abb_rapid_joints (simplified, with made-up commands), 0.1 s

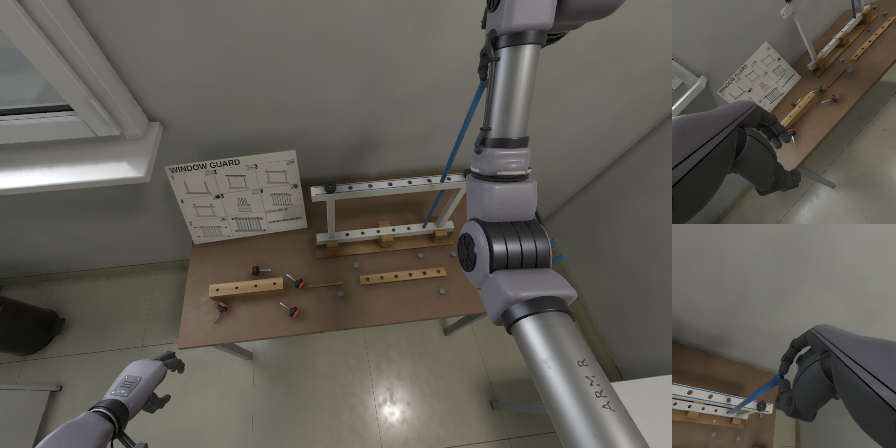R joints 69 4 71 -6 -104 9, 688 -335 649, 0 0 -100, 96 -27 0, 0, tips 14 35 109, 22 55 110, 5 45 63, -12 43 55, -28 40 51. L joints -45 47 133 18 -43 22, 289 345 263, 0 0 -100, -97 26 0, 41, tips 15 -19 124, 23 -74 125, 5 -75 126, -11 -40 66, -27 -38 59. Torso joints 614. Base. Head -6 60. Camera 226 -7 990, 50 -6 -87, -11 -99 0
T_ROB_R: MoveAbsJ [69.1,4.5,70.8,-5.8,-103.7,9.0], v10, fine, tool0;
T_ROB_R: g_MoveTo 0.0;
T_ROB_R: Set_thumb [14.2,35.3,108.7];
T_ROB_R: Set_index [21.6,55.0,110.5];
T_ROB_R: Set_middle [5.0,44.9,62.6];
T_ROB_R: Set_ring [-11.8,42.7,55.4];
T_ROB_R: Set_little [-27.7,40.0,51.0];
T_ROB_L: MoveAbsJ [-45.4,46.6,132.9,18.1,-43.4,22.0], v10, fine, tool0;
T_ROB_L: g_MoveTo 40.8;
T_ROB_L: Set_thumb [15.4,-18.8,124.0];
T_ROB_L: Set_index [22.9,-74.2,125.1];
T_ROB_L: Set_middle [5.0,-75.1,125.6];
T_ROB_L: Set_ring [-11.3,-40.0,65.6];
T_ROB_L: Set_little [-27.1,-37.6,59.2];
Set_torso [613.7];
Set_base [0.0,0.0,0.0];
Set_head [-6.4,59.9];

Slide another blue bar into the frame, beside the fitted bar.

T_ROB_R: MoveAbsJ [69.4,3.1,66.7,-6.3,-99.9,9.2], v200, fine, tool0;
T_ROB_R: Set_thumb [18.5,53.1,98.3];
T_ROB_R: Set_index [20.6,39.1,99.8];
T_ROB_R: Set_ring [-11.5,41.9,56.0];
T_ROB_R: Set_little [-27.5,40.1,50.9];
T_ROB_L: MoveAbsJ [-45.4,46.5,132.9,18.3,-43.4,21.9], v10, fine, tool0;
T_ROB_L: g_MoveTo 40.7;
T_ROB_L: Set_thumb [15.3,-18.9,124.0];
T_ROB_L: Set_index [23.2,-74.4,125.2];
T_ROB_L: Set_middle [5.0,-75.6,125.6];
T_ROB_L: Set_ring [-11.6,-39.9,65.0];
T_ROB_L: Set_little [-27.1,-37.6,59.3];
Set_base [0.1,0.0,0.0];
